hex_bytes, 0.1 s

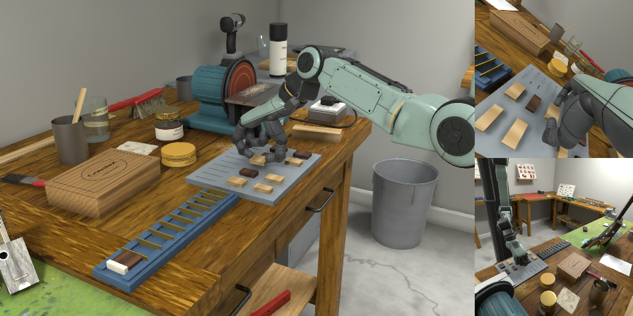R 42 435 952, 0 100 0, -86 0 52, 18, tips 23 30 129, 23 81 131, 8 53 79, -13 50 71. Base. Camera 463, -1 41 91, 100 2 0

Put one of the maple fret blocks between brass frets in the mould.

89E8097B6800800800F918008008008008008008008008008008077F3800800800
